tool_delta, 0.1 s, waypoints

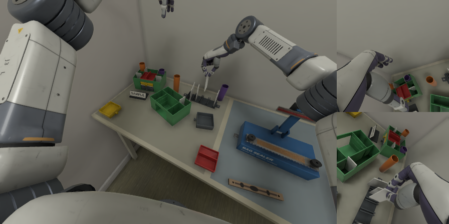R 199 328 545, 2 100 -1, -84 2 55, 0, tips 15 38 123, 23 51 125, 7 52 124, -10 41 57, -22 41 52. L -3 94 612, 0 100 0, -24 0 -97, 96, tips 15 12 123, 21 -106 124, 4 -106 125, -13 -107 122, -28 -104 102. Base. Head 14 49. Camera 533, 0 75 66, 100 0 0

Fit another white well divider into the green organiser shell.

R532549481499500510500t501512496i498493497m499495498r500500500l500501499 L500500500 B500500500 E499500
